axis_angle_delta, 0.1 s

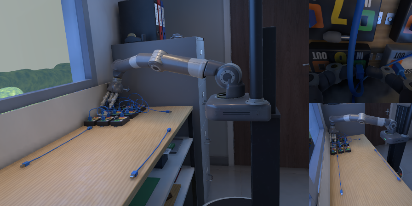R 836 -191 36, 20 18 -96, -8 98 16, 18, tips 0 -21 157, 30 119 162, 0 20 160, -30 120 161. Base. Camera -10 1330 378, 33 -92 -19, -94 -32 -9

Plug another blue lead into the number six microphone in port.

position: 0.0 0.0 1.2; rotation: -0.88 -0.35 -0.32 1.5; gripper: 2.5; thumb: 0.0 -0.4 0.1; index: 0.0 1.0 -0.9; middle: 0.0 0.3 0.1; ring: 0.0 0.4 -0.3
